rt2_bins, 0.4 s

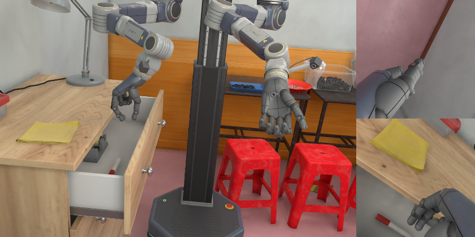R 541 -270 987, 2 13 -99, -3 -99 -13, 22, tips 15 28 124, 24 65 126, 6 65 126, -10 40 66, -21 39 59. L 749 134 1106, 94 -33 2, -12 -27 96, 0, tips 65 -96 79, 23 -80 105, 5 -84 111, -13 -78 106, -32 -69 91. Camera 1514 -71 1371, -93 -4 -36, -7 100 6

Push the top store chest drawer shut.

0 106 167 129 79 129 129 236 128 132 128 128 122 128 128 122 128 128 128 128 128 128 128 128 128 128 128 128 128 255 128 128 128 128 128 128 128 128 128 128 128 128 128 128 128
